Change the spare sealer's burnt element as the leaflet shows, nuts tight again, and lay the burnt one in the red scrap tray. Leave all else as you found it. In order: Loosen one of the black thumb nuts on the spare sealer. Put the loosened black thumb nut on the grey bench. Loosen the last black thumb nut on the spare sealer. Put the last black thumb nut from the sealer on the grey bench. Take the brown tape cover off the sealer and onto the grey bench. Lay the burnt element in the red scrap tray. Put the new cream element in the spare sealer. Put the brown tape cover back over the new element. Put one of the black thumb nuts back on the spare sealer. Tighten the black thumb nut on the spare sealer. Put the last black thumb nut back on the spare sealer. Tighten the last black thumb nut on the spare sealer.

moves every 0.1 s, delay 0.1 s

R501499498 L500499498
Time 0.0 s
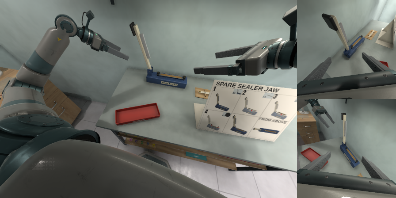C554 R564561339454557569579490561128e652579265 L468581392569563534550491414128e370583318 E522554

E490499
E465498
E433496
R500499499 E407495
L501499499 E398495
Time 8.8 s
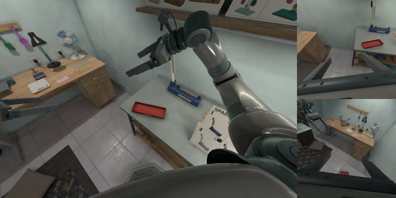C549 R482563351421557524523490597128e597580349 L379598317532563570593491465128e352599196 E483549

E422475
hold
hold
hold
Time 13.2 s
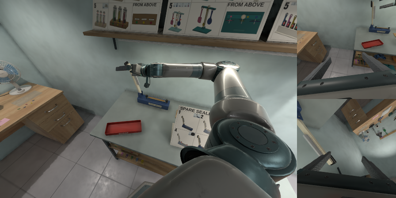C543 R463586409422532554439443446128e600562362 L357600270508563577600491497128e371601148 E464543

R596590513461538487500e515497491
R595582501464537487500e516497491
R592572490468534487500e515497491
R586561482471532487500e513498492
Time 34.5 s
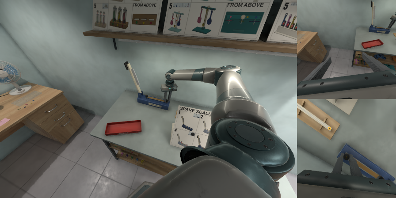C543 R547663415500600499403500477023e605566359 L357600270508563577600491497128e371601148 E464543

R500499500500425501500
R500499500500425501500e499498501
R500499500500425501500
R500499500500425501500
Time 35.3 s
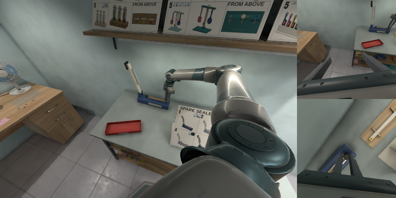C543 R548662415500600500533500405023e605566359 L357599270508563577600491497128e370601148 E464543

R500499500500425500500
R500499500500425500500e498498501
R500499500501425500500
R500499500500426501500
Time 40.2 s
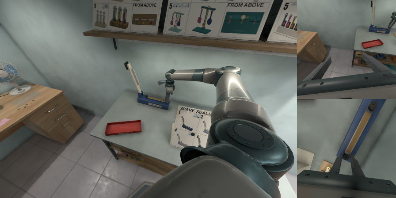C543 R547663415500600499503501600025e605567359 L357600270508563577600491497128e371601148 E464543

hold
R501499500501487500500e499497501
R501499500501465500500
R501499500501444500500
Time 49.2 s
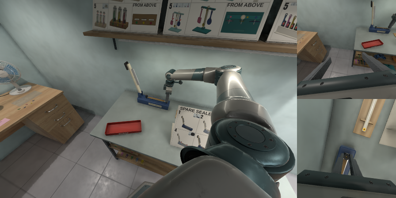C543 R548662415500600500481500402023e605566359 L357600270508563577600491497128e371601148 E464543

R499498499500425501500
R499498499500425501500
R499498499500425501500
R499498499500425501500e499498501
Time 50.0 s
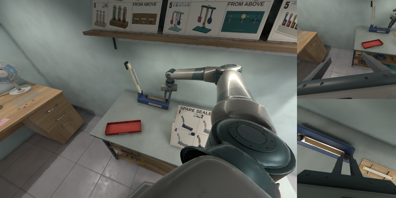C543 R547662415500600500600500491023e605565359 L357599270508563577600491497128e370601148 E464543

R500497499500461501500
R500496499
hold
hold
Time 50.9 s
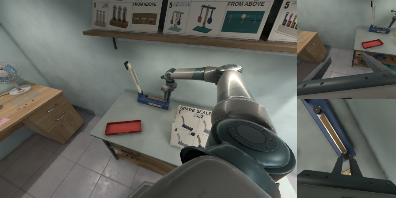C543 R547660415500600499586501551023e605565359 L357599270508563577600491497128e370601148 E464543

R498471479500539500500
R496478466500551500500
R495487457500557500500
R488497456500558500500
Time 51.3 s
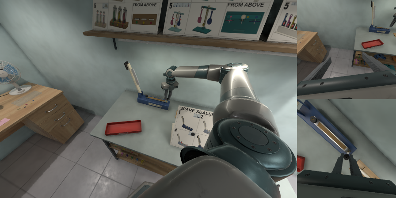C543 R547653410499600500598500519023e609562357 L357600270508563577600491497128e371601148 E464543

R478502460500559500500
R467505471499560500500
R456508487499563500500e470506519
R453515500499565500500e461509523
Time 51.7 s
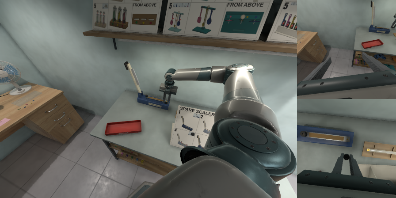C543 R541653398500600501590501456023e611562356 L357600270508563577600491497128e370601148 E464543

R454525508500567500500e455513524
R464536509501567500500e460518519
R477547506501567501500
R488551503501565501500
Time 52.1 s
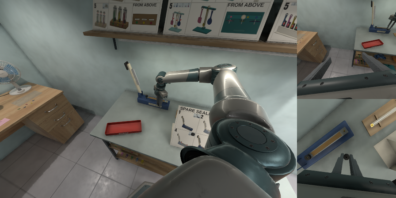C543 R528658398500600500546500411023e599566362 L357600270508563577600491497128e371601148 E464543

R496552501501561501500
R499545500500549501500
R500536500500531500500
R501523500
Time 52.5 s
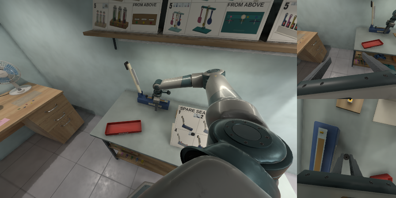C543 R523675399500600500477500403023e593574364 L357600270508563577600491497128e371601148 E464543

R501512499
hold
hold
hold
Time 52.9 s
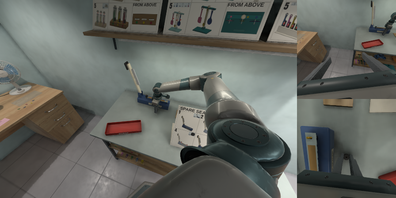C543 R523682400500600500458500409023e591577364 L357600270508563577600491497128e371601148 E464543

R501501499500500500500
hold
hold
R501501499500500500521
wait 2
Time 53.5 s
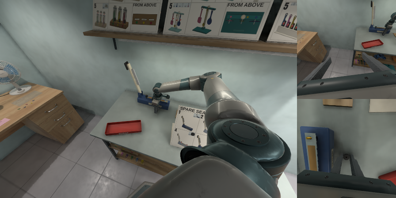C543 R523683400500600500458500409043e591577364 L357600270508563577600491497128e371601148 E464543

hold
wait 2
R500488499500506500500
R500477499500515500500
R500464499500532500500e508483500
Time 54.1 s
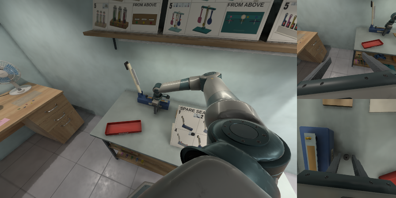C543 R524682399500600500457500410044e591577364 L357600270508563577600491497128e371601148 E464543

R500458499500547500500
R500454501500557500500
R498454504499562500500
R493457510499563500500
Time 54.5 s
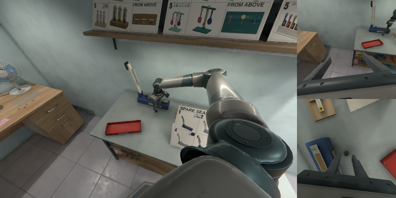C543 R523672399500600500429500430044e594572364 L357600270508563577600491497128e371601148 E464543

R487462518499564501500e488489507
R481473526499564501500
R477482533499564501500
R474491536499564501500
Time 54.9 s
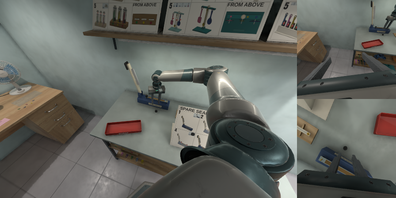C543 R520658405499600500400499501044e592568365 L357600270508563577600491497128e371601148 E464543

R473495537499564501500
R473497537500564501500e458506512
R473498538500564500500e456504510
R473498538501563500500e453503510
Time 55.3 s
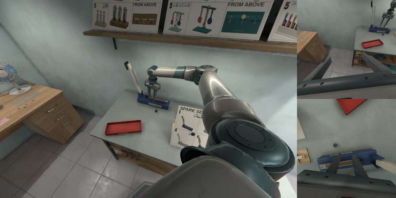C543 R511656416498600498426500567044e581570369 L357600270508563577600491497128e371601148 E464543

R474498536501560500500e452503509
R479498530501550501500
R485498522501538501500
R492499513501523501500
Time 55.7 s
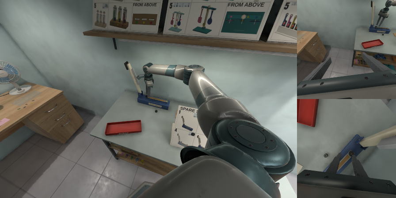C543 R503655428498600500483500599044e566571372 L357600270508563577600491497128e371601148 E464543

R497499506
hold
hold
hold
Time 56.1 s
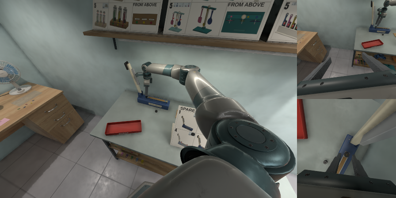C543 R500655431497600501503500600044e563572372 L357600270508563577600491497128e371601148 E464543

hold
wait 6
R502509499500500499500
R502518500
R502523500
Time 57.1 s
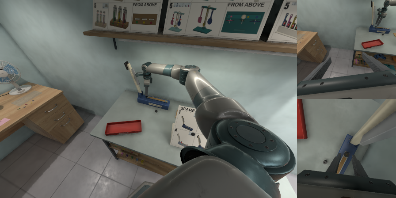C543 R501656431497600501503499600044e563572372 L357600270508563577600491497128e371601148 E464543

R501520500
R501512499
R501506499
hold
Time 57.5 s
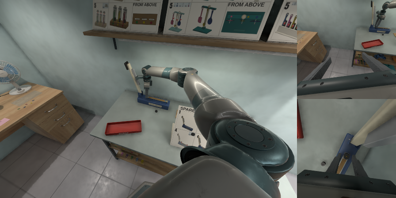C543 R501662431498600501503499600044e561575372 L357600270508563577600491497128e371601148 E464543

hold
hold
R500499499501500500460
R501499499501500500460
R501499499500500500468
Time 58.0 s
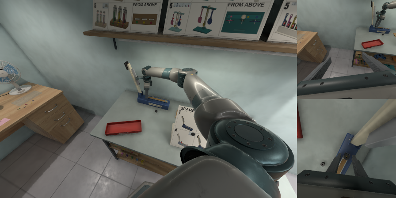C543 R501663432498600501503499600032e561576372 L357600270508563577600491497128e371601148 E464543

hold
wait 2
R501499499501477500500
R501499499501453499500e495497501
R501499499501434499500
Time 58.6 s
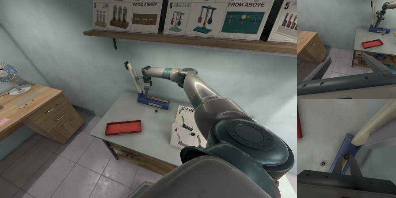C543 R501663432498600501500499600023e561576371 L357600270508563577600491497128e371601148 E464543

R501499499502427499500
R501499499502426499500
R501499499502425499500
R501499499502425500500e497499501
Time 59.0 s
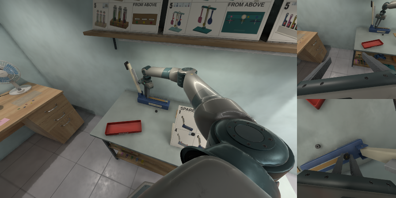C543 R501663432498600501431498572023e560575372 L357600270508563577600491497128e371601148 E464543

R501499499502425500500
R501499499502425500500
R502499499502425499500
R502499499502425499500e498499500
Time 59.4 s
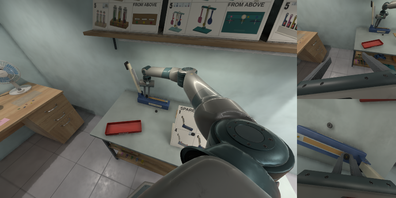C543 R501663432498600501400498498023e560575372 L357600270508563577600491497128e371601148 E464543

R502499499502425499500
R502499499502425499500
R502499499502425498500
R502499499503425498500e496498501
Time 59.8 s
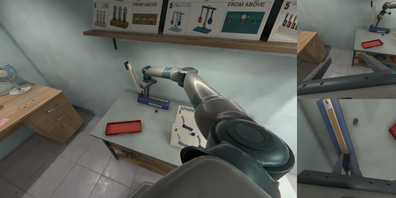C543 R501663432497600501435499424023e561575372 L357600270508563577600491497128e371601148 E464543

R502499499503425498500
R502499499503425499500
R502499499502425499500
R502499499502425499500e497499500
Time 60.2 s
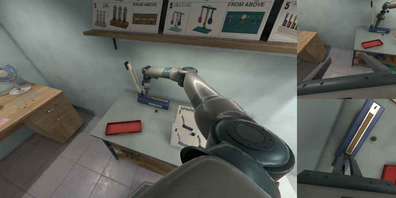C543 R501663432498600501512501401023e560574372 L357600270508563577600491497128e371601148 E464543

R502499499503425499500
R502499500503425499500
R502499500503425499500
R502499500502425500500e498499500
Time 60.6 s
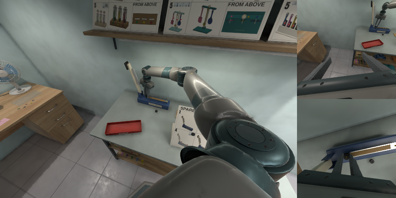C543 R501663432498600501582502443023e560574372 L357600270508563577600491497128e371601148 E464543

R502499500502426500500
R502499500502433500500
R502499500502443499500
R502499500502461499500
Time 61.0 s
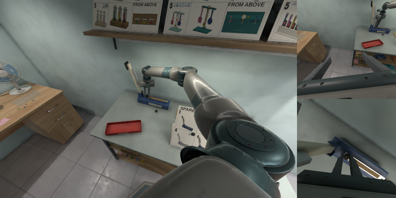C543 R501663432498600501598502520023e560574372 L357600270508563577600491497128e371601148 E464543

hold
hold
R502499499500498500500
hold
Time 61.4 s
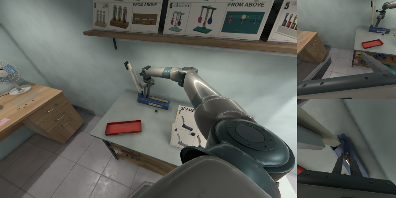C543 R501663432498600501585501552023e561574372 L357600270508563577600491497128e371601148 E464543

hold
hold
R502499500500501500515
R502499500500501500509
hold
